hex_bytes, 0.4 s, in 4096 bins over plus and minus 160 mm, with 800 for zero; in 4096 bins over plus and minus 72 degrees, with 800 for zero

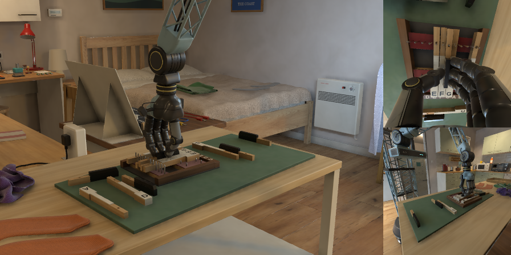R -83 400 1257, -4 100 6, -67 -7 74, 7, tips 0 -16 176, 30 15 178, 0 14 178, -30 13 178. Camera 473, 0 26 97, 100 0 0

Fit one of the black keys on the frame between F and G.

800800800800800800EDE8007D680780083480380082A805800829804
